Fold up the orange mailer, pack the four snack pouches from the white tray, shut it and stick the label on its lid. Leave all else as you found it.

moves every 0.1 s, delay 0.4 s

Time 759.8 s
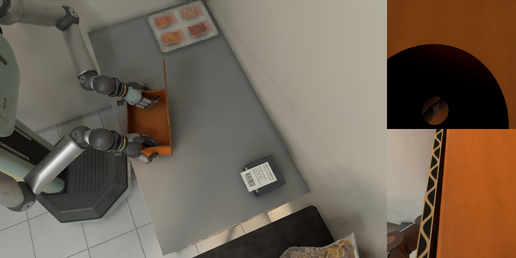C568 R460778342568573506482509598004t500485643i523510646m500507646r477504645e352752293 L456780399570571512482502598004t500520644i523498644m500498646r477497645e371732464

hold
L498499499
hold
hold
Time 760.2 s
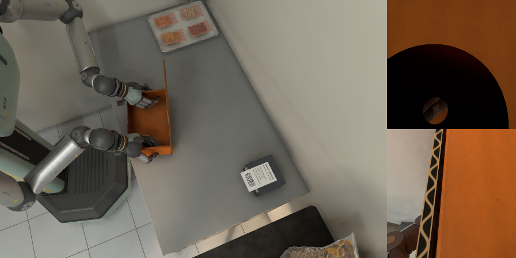C568 R460778343568573506482509598004t500485643i523510646m500507646r477504645e352752293 L457780399570571512482502598004t500520644i523498644m500498646r477497645e376727468

hold
R500502498t500523488i500485494m500484493r500487493 L499501499t500474487i500511495m500515493r500514494
R501505498t500526486i500484493m500482492r500485492 L500503499500499500500t500471485i500512494m500516492r500515493
R501506497501500500500t500527485i500483492 L500504498t500470484i500513493m500517491r500516492
R501506497t500521490i500487495m500486494r500489495 L500503498t500477489i500509495m500513493r500512494
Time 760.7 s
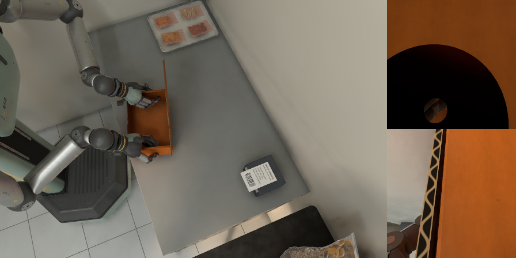C568 R460778343568573506482509598004t500485643i523510646m500507646r477504645e352752293 L456780399570571512482501598004t500520644i523498644m500498646r477497645e377726469

R500503497t500507497i500496498m500495498r500496498 Lt500492497i500503498m500504498r500504498
Rt500499500i500501500m500501500r500501500 Lt500501500i500499500m500499500r500499500
Li500499500
Rt500499500i500501500m500501500r500501500 Lt500501500i500499500m500499500r500499500
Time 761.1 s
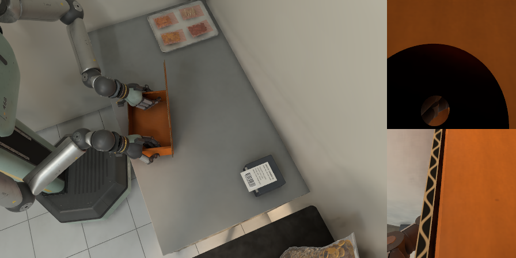C568 R461780342568573507482508598003t500485643i523509646m500507646r477504645e351752293 L457782399570571512482501598003t500519644i523499644m500498646r477497645e377727468

Rt500499500 Li500499500m500499500
Rt500497500i500503499m500502499r500502499 Lt500503500i500497500m500497500r500497500
Rt500491501i500509500m500509499r500510500 Lt500507500i500489501m500490500r500490500
Rt500487501i500515499m500517499r500518500 Lt500513500i500482501m500483500r500483500
Rt500485501i500515500m500519500r500521501 Lt500513501i500479502m500480501r500479501
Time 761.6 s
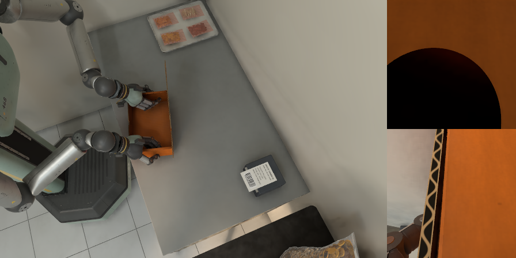C568 R461780342568573507482508598008t500484643i523512647m500509647r477507646e351752293 L457782399569571512481501598008t500522644i523497645m500496646r477495646e377727467

Rt500487501i500512500m500515501r500516501 Lt500512501i500479502m500481501r500483501
Rt500492501m500508501 Lt500507500i500481501r500489501
Rt500496501i500503501 Lt500503500i500484501
Rt500500501 Lt500499500i500487500
